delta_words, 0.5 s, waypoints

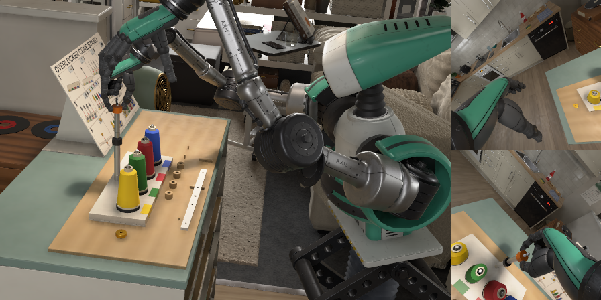R -232 524 1328, -1 100 1, -99 -1 -14, 8, tips 10 30 124, 24 61 126, 6 45 70, -10 42 62, -22 41 56. L -132 331 997, 0 100 1, 99 0 15, 96, tips 15 12 123, 21 -106 124, 4 -106 125, -13 -107 122, -28 -104 102. Base. Camera 1627, 3 43 90, 100 -8 0

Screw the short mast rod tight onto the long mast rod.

R right 1 open 2t509496500i491504500m500500499r500500500l500500500 L right 1 B500500500
